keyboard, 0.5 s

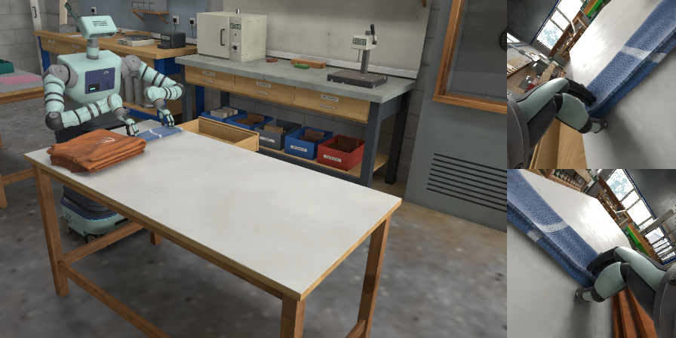R -588 759 2096, 13 99 -11, 77 -17 -62, 38, tips 13 14 105, 18 64 105, 3 64 105. L -446 759 2273, 13 99 -11, -77 17 62, 37, tips 13 -14 104, 18 -64 105, 3 -64 105. Base. Camera 1575, 1 40 92, 100 -3 0

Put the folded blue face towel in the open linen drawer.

R> d2 s2 k1 l1 x30 thumb 2 25 -6 index -1 -15 -4 middle 0 -9 -2 L> d2 s2 k1 l1 x30 thumb 2 -25 -6 index -1 17 -3 middle 0 10 -1
